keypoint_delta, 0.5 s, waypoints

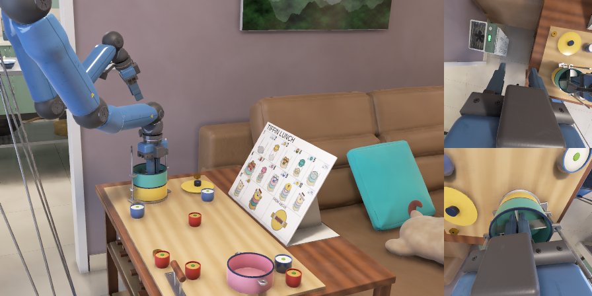R -219 641 1656, 0 100 0, -73 0 -68, 8. L -312 408 1902, 31 90 31, 42 17 -89, 51. Base. Camera 1539, 1 31 95, 100 -3 0

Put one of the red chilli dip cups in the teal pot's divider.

R500492499506499507492499494 L500500500 B500500500
